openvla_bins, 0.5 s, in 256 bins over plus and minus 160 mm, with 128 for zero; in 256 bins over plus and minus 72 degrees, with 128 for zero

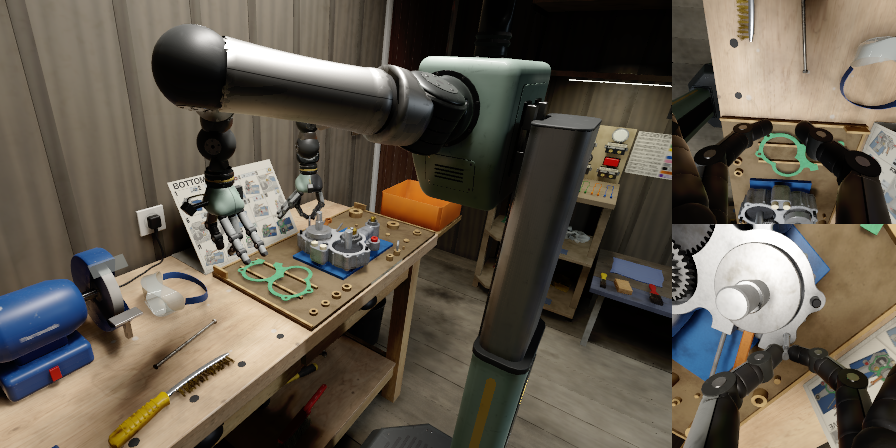R -89 -30 1292, 1 94 34, -98 8 -18, 2, tips 0 -9 145, 23 103 129, 0 11 144, -23 103 129. L -250 50 857, -4 92 40, -79 -27 55, 21, tips 0 20 145, 23 -101 131, 0 -18 146, -23 -102 129. Base. Camera 632, 4 -91 -40

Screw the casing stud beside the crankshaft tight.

127 128 129 129 215 159 0 128 128 128 128 128 128 128 128 128 128 128 128 128 128 128 128 128 128 43 128 128 128 128 128 128 128 128 128 128 128 128 128 128 128
